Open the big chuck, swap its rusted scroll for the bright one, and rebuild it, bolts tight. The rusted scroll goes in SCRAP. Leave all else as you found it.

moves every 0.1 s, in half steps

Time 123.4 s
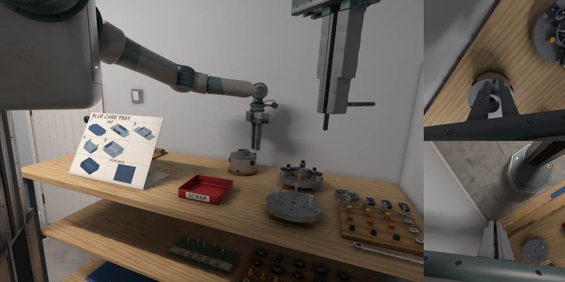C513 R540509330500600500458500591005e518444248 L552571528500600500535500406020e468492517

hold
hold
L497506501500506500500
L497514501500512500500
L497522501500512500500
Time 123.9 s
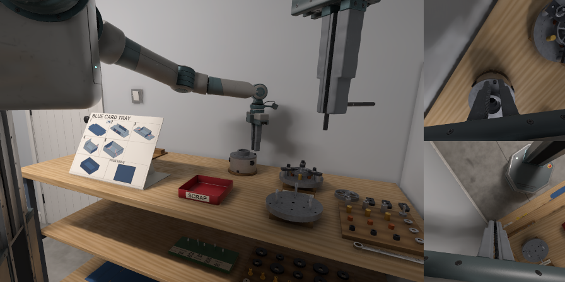C513 R540509330500600500458500591005e518444248 L552573528500600500532500405020e468492517

L498526499
L496522500
L496518500
hold
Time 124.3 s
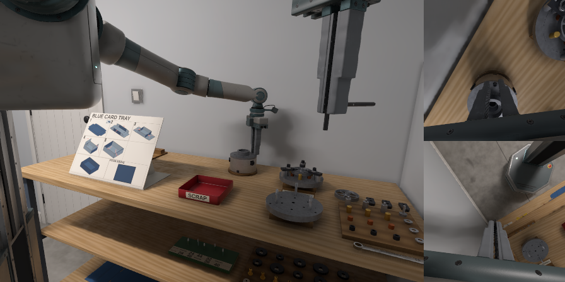C513 R540509330500600500458500591005e518444248 L552576528500600500530500404020e469494515

L498502499501500498480
hold
hold
L497498503500500500500
L497498503500492500500
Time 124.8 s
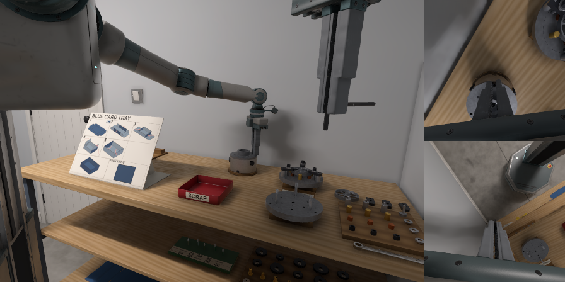C513 R540509330500600500458500591005e518444248 L552577527500600500529500404009e469495515

L497498503500454500500
L497498503500408500500e509500493
L497498503500372500500
L497498503502358501500
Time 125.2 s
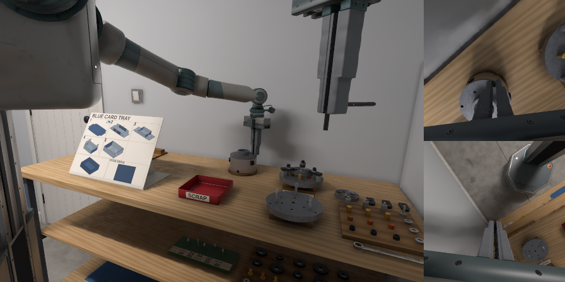C513 R540509330500600500458500591005e518444248 L552577527500600499565499424009e469495515

L497498503502354501500
L497498503502354501500
L497498503502354501500e507506492
L497498503500354500500
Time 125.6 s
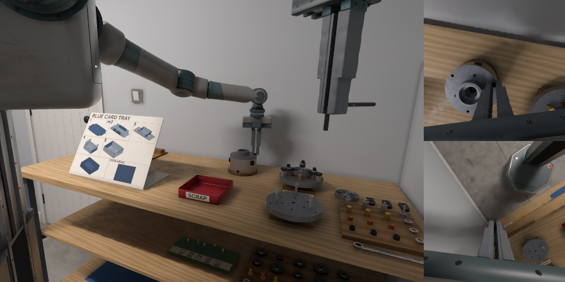C513 R540509330500600500458500591005e518444248 L553577527500600500600500499009e468497515

L497498503500354500500
L497498503500354500500
L495498502499352502500
L495498502499352502500
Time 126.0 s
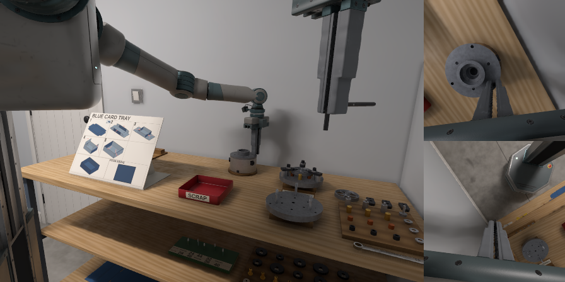C513 R540509330500600500458500591005e518444248 L553577527500600500574500567009e468498514

L495498502499354502500e509506486
L495498502501354503500
L495498502502354501500
L495498502502354501500
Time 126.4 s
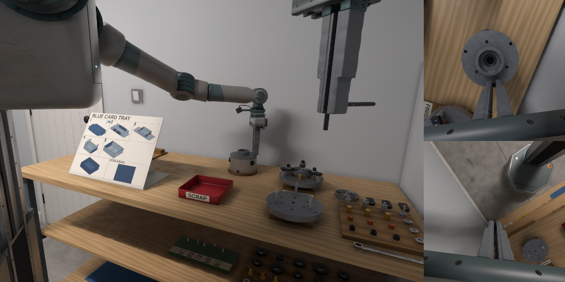C513 R540509330500600500458500591005e518444248 L553577527500600500487500599009e469500513

L495498502500354500500
L495498502500354500500e509508488
L495498502500356500500
L495498502500356500500
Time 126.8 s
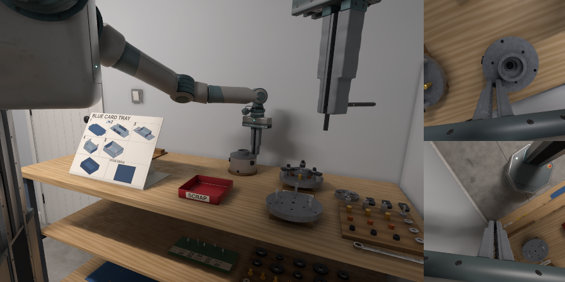C513 R540509330500600500458500591005e518444248 L553577528500600500417500555009e468502512

L495498502500356500500
L495498502500354500500
L495498502500354500500
L495498502500354500500e509510486
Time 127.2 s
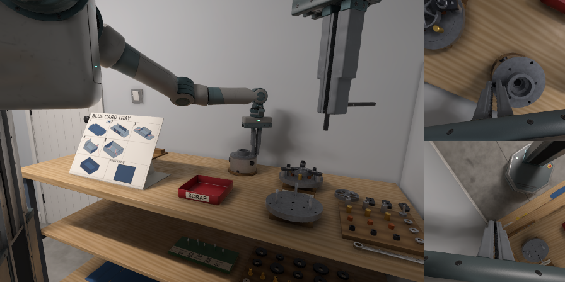C513 R540509330500600500458500591005e518444248 L553577528500600500404500474009e468505510

L496498500500354500500
L496498500500354500500
L497498503499354502500
L497498503500390500500
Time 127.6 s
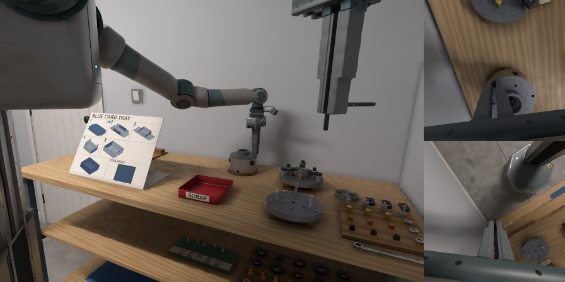C513 R540509330500600500458500591005e518444248 L552577527500600500448500415009e469508508

L497498503500436500500
hold
hold
hold
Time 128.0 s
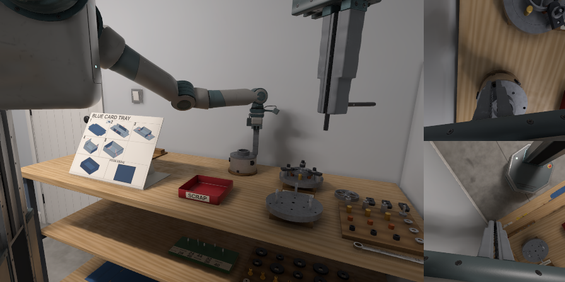C513 R540509330500600500458500591005e518444248 L552577527500600499484499401009e469509507

hold
L497498503502502501510
L497498503502502501507
hold
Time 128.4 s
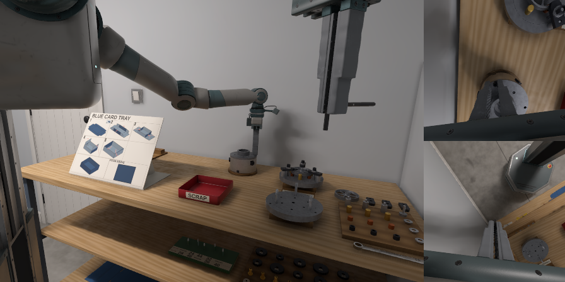C513 R540509330500600500458500591005e518444248 L552577528500600500484500401016e469509507

hold
L496498499500518500500
L496498499498564499500e503486508
L498498499498610499500
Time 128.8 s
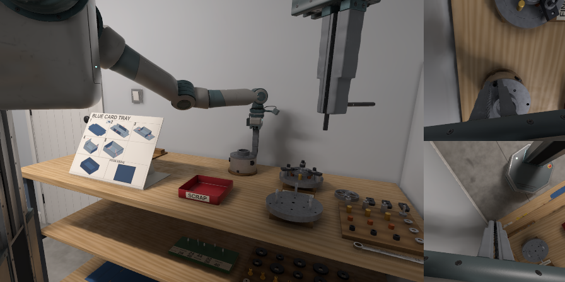C513 R540509330500600500458500591005e518444248 L552577528499600500464500407016e469508507

L498498499499636497500
L496500499500644500500
L496498500500644500500
L498498499500646500500e506478507
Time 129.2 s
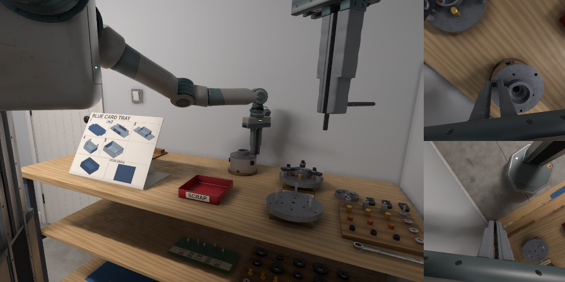C513 R540509330500600500458500591005e518444248 L552577528500600500411500454016e469506509

L498498499498646499500
L496498500498646499500
L497498501498644499500
L497496501500644500500
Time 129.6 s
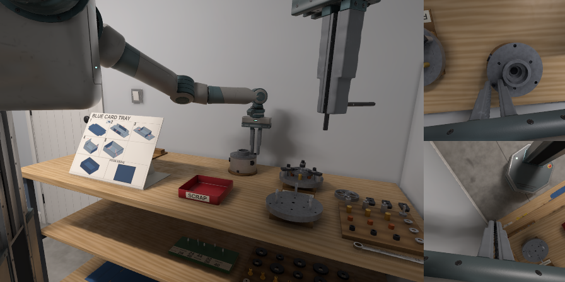C513 R540509330500600500458500591005e518444248 L552577528500600500407500537016e468503511

L496498499500644500500
L496498499500644500500e506482502
L496498499500646500500
L498496499500646500500
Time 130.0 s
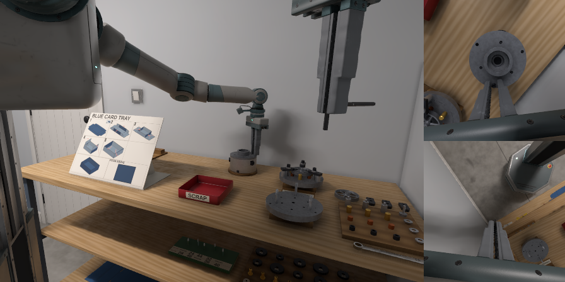C513 R540509330500600500458500591005e518444248 L552577528500600500477500597016e468501513

L497498501498646499500
L497498501498644499500
L497498501498644499500
L497498501501644498500e506484502
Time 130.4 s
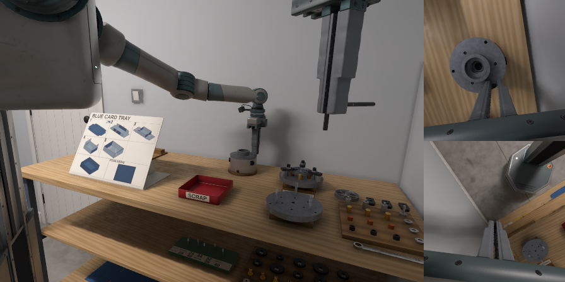C513 R540509330500600500458500591005e518444248 L553577528500600500558501581016e469499513

L496498499501646498500
L496498500501646498500
L496498499500646500500
L498498499500644500500
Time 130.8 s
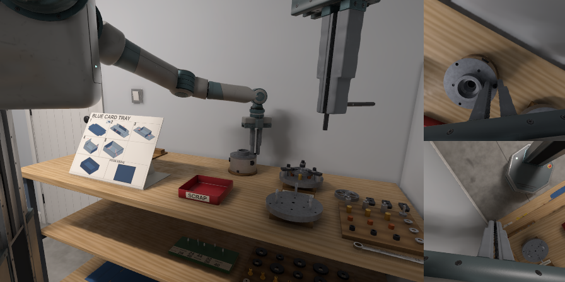C513 R540509330500600500458500591005e518444248 L552577528500600500600500509016e468497514

L498498499500644500500
L498498499498644499500
L498496499498646499500e507486498
L498496499498646499500
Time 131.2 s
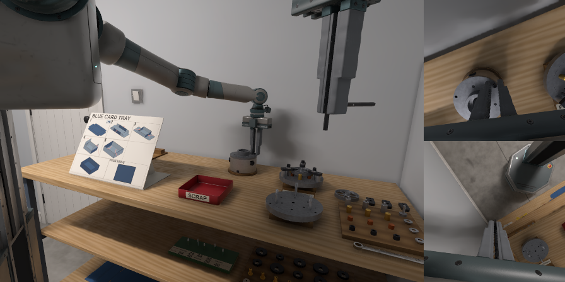C513 R540509330500600500458500591005e518444248 L553577528500600500573500431016e469495515

L496498500501634498500
L496498500501592498500
L496498500501548498484
hold
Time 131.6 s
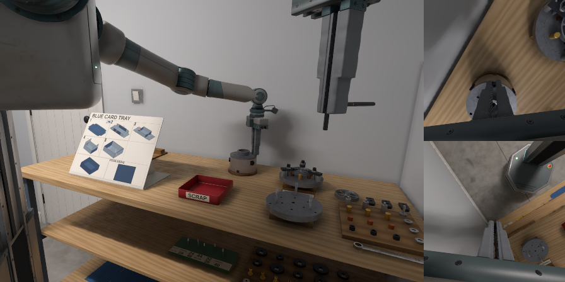C513 R540509330500600500458500591005e518444248 L553577527500600500529500404009e469494516

hold
hold
L497498503500488500500
L497498503500448500500
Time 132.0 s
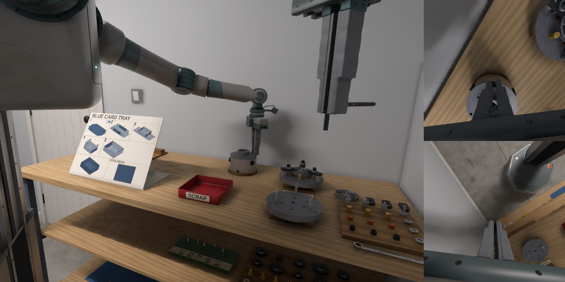C513 R540509330500600500458500591005e518444248 L553577527500600500532500405009e469494516

L497498503500402500500
L497498503500370500500e507504492
L497498503500356500500
L497498503500354500500
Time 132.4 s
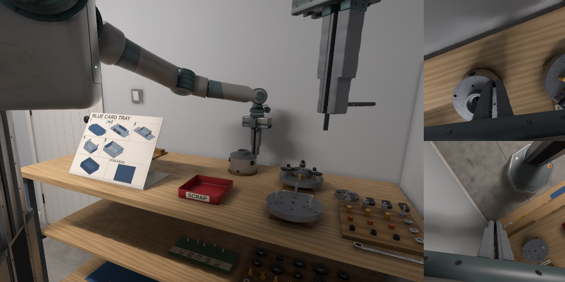C513 R540509330500600500458500591005e518444248 L553577527500600500587500450009e469495515

L497498503500354500500
L497498503500354500500
L497498503499352502500
L497498503499352502500e511504489
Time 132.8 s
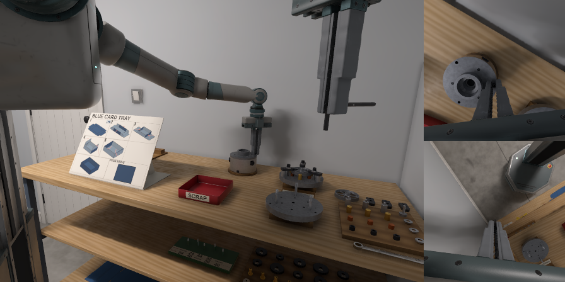C513 R540509330500600500458500591005e518444248 L553577527500600499595500533009e468497515

L495498502501352503500
L495498502502354501500
L495498502502354501500
L495498502500354500500
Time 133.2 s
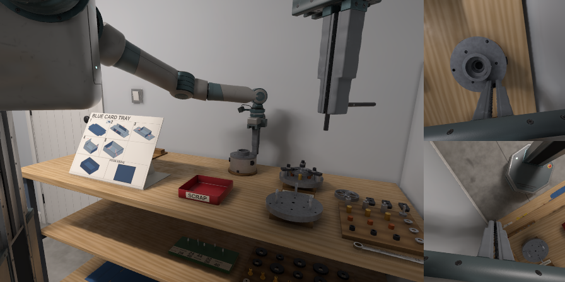C513 R540509330500600500458500591005e518444248 L553577527500600500538500593009e468499514

L495498502500354500500
L495498502500352500500e511508489
L495498502499352502500
L495498502499352502500
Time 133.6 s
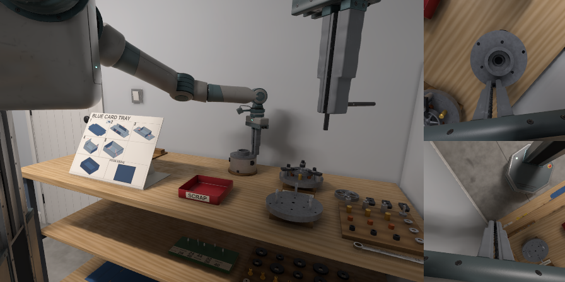C513 R540509330500600500458500591005e518444248 L553577527500600500455500589009e468501513

L495498502499354502500
L495498502500354500500
L495498502502354501500
L495498502502352501500e509510486
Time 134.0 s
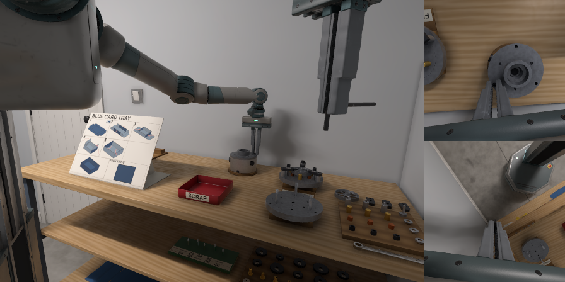C513 R540509330500600500458500591005e518444248 L553577527500600500403500525009e468503511

L495498502500352500500
L495498502500354500500
L495498502500354500500
L495498502500354500500
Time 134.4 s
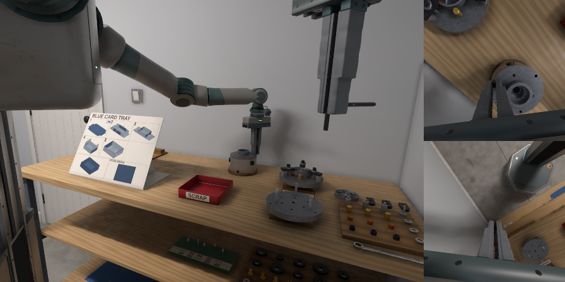C513 R540509330500600500458500591005e518444248 L553577527500600500417500444009e468506510

L495498502500350500500e513512483
L495498502500354500500
L495498502500392500500
L495498502500440500500
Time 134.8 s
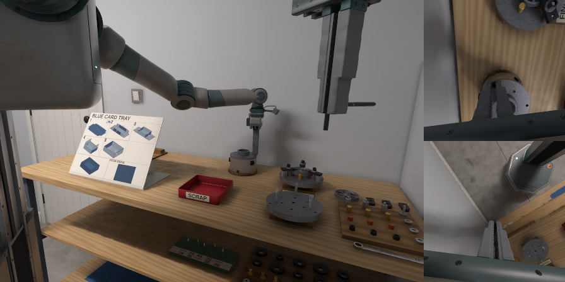C513 R540509330500600500458500591005e518444248 L553577527501600500478500402009e469508508

hold
hold
hold
L495498502499500502510
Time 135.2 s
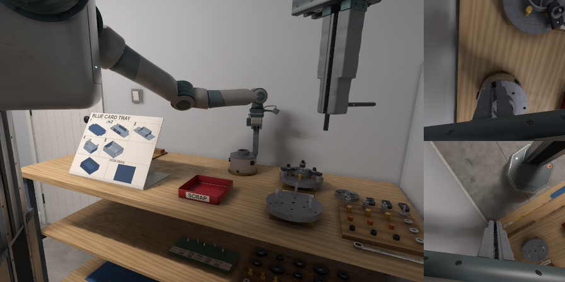C513 R540509330500600500458500591005e518444248 L553577527501600500483500401009e469509507

L495498502499500502507
L497498501
hold
L499498497500504500500
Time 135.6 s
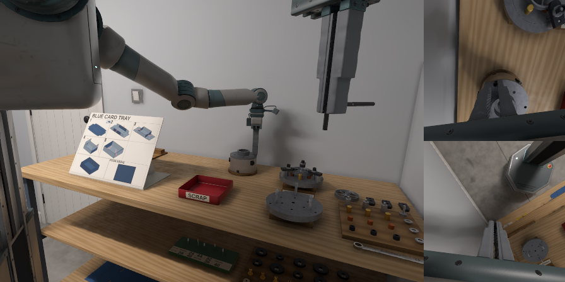C513 R540509330500600500458500591005e518444248 L552577528500600499483499401016e469508507

L498498499501544498500
L496500499501592498500
L496500500501630498500e502482511
L496498500500642500500
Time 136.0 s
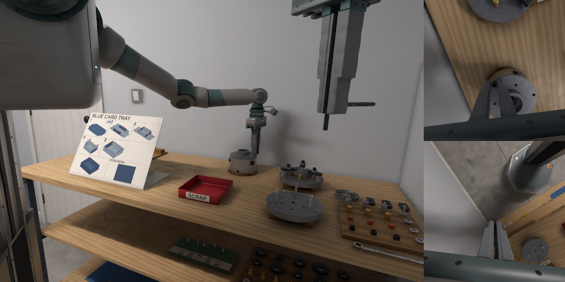C513 R540509330500600500458500591005e518444248 L552577528500600500436500423016e469508508

L497498501500644500500
L498498499500644500500
L498498499500646500500
L496498499500646500500
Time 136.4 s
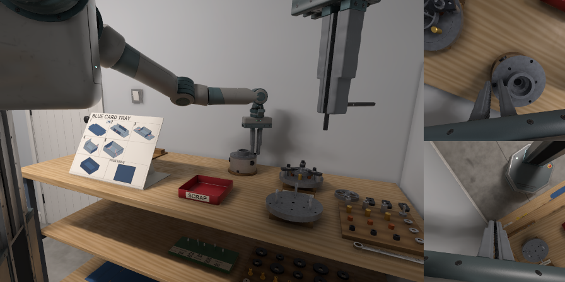C513 R540509330500600500458500591005e518444248 L553577528500600500400500497016e469505510

L496498500500646500500e505478508
L496496500498644499500
L497496501500644500500
L498498499500644500500
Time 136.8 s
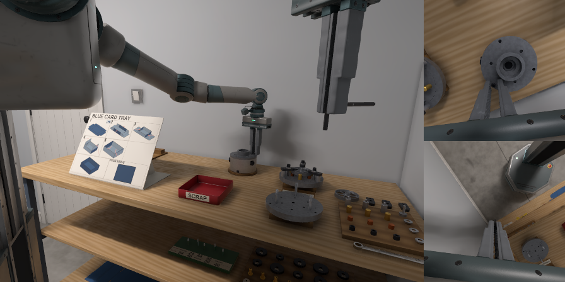C513 R540509330500600500458500591005e518444248 L552577528500600500425500566016e468502512

L498498499500646500500
L498498499500646500500
L496498499498646499500
L496498500500644500500e507484503
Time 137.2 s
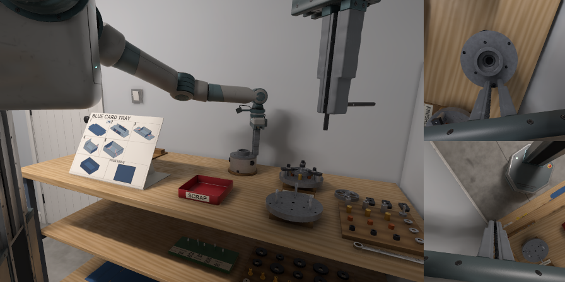C513 R540509330500600500458500591005e518444248 L553577528500600500511500599016e468500513

L496498500500644500500
L497496501500644500500
L498496499498646499500
L498498499498646499500
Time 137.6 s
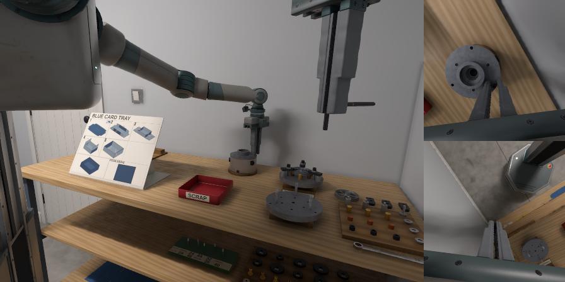C513 R540509330500600500458500591005e518444248 L552577528500600500582500557016e469498514

L496498499501646498500
L496498500501644498500e508486501
L496498500501644498500
L498498499500644500500
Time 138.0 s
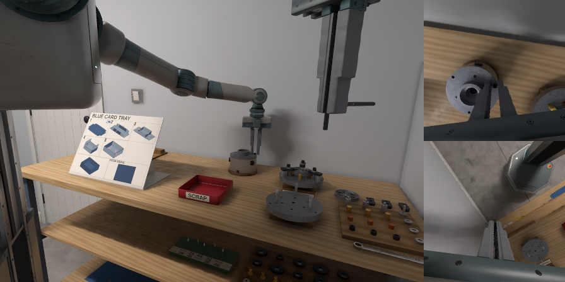C513 R540508330500600500458500591005e518444248 L552577528500600500599500486016e468496515

L498498499500646500500
L498498499500646500500
L498498499500644500500
L496498500498610499500
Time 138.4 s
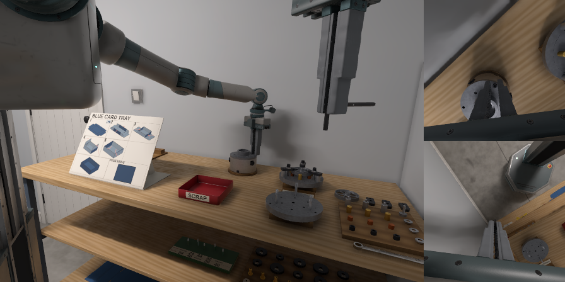C513 R540509330500600500458500591005e518444248 L552577528500600500546501411016e469494515

L496498500498564499484
hold
hold
hold
hold
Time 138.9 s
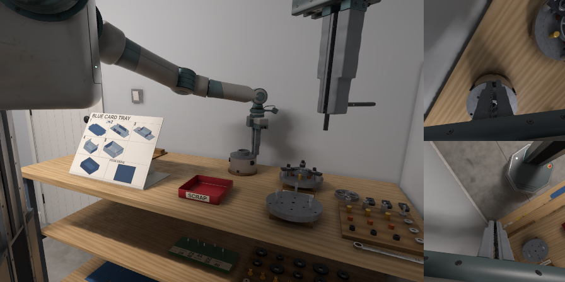C513 R540509330500600500458500591005e518444248 L553577527500600499529500404009e469494515

L497498501500466500500
L497498501502420501500e509496493
L497498501502380501500
L497498503502360501500
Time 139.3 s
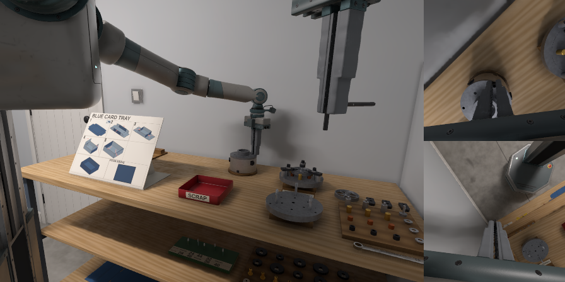C513 R540509330500600500458500591005e518444248 L553577527500600500553500415009e469494515

L497498503500356500500
L497498503500354500500
L497498503500356500500
L497498503502354501500
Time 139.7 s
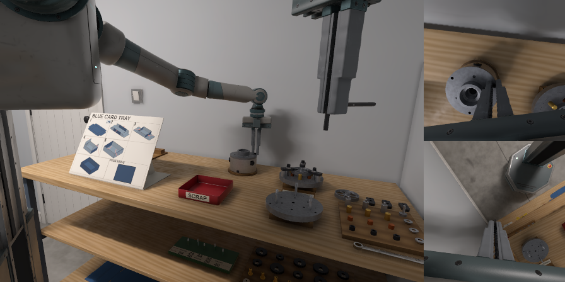C513 R540509330500600500458500591005e518444248 L553577527500600499600500493009e469496515

L497498503502354501500e508506490
L497498503502354501500
L495498502500356500500
L495498502500356500500
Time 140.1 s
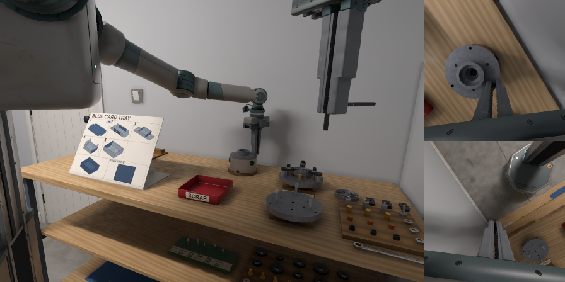C513 R540509330500600500458500591005e518444248 L553577527500600500571500571009e468498514

L495498502500354500500
L495498502499354502500
L495498502499354502500e511506487
L495498502499356502500
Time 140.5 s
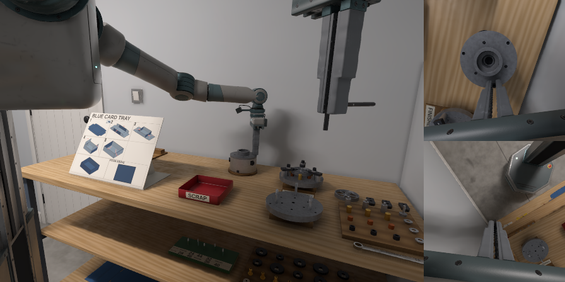C513 R540509330500600500458500591005e518444248 L553577527500600500493500600009e468500513

L495498502500356500500
L495498502502354501500
L495498502502354501500
L495498502500354500500
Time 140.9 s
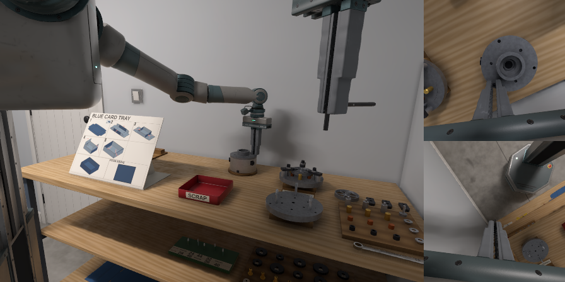C513 R540509330500600500458500591005e518444248 L553577527500600500420500560009e468502512

L495498502500356500500e509508488
L495498502500356500500
L495498502500354500500
L495498502500354500500
